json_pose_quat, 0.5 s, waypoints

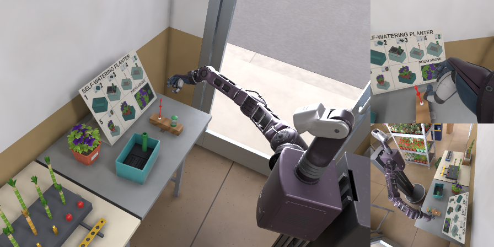R 570 -547 202, 46 49 -74, 73 -69 -1, 12, tips 14 22 91, 14 57 91, 5 36 63, -8 34 56, -18 33 51. Base. Camera 315 554 1084, 10 -71 -69, -96 -24 11
{"arm": {"position": [0.570, -0.547, 0.202], "rotation": [0.145, -0.857, -0.368, -0.331], "gripper": 0.012, "thumb": [0.014, 0.022, 0.091], "index": [0.014, 0.057, 0.091], "middle": [0.005, 0.036, 0.063], "ring": [-0.008, 0.034, 0.056], "little": [-0.018, 0.033, 0.051]}, "base": [0.000, 0.000, 0.000]}

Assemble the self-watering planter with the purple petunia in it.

{"arm": {"position": [0.580, -0.534, 0.187], "gripper": 0.013, "index": [0.014, 0.057, 0.092], "middle": [0.005, 0.037, 0.063], "little": [-0.018, 0.033, 0.050]}}
